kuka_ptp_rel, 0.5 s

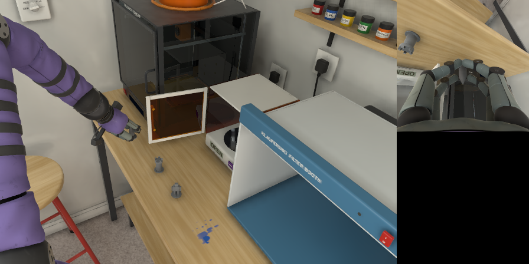R joints -38 36 -29 114 -36 3 -21, 627 82 96, 56 -14 -82, 25 97 0, 0, tips 18 -8 143, 18 7 142, -18 17 146, -18 -18 146. Torso joints 541. Camera -126 -309 742, 78 16 -61, 24 -97 5

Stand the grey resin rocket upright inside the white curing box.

PTP_REL {A1 1.34, A2 -3.64, A3 -7.53, A4 9.16, A5 -1.25, A6 -6.10, A7 -0.83}
